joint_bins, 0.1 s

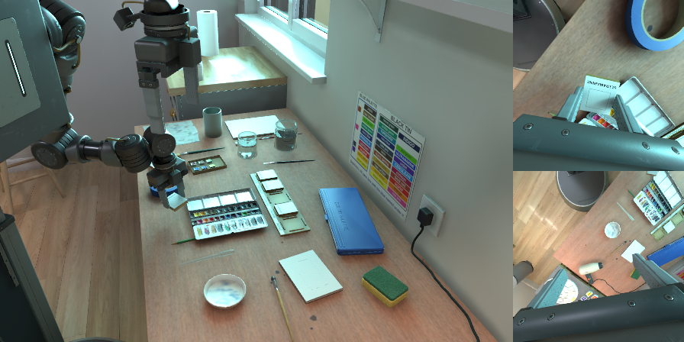R joints 138 -12 -117 89 -51 48 -164, 451 70 527, 0 0 -100, 0 100 0, 110. L joints -27 7 9 125 45 -98 -73, 216 405 67, 5 8 -100, 40 91 9, 51. Torso joints 853. Base. Camera 755 -464 786, -26 81 -53, 95 30 0

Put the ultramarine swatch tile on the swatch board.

128 128 128 128 128 128 128 255 137 135 125 123 126 127 147 95 128 128 128 128
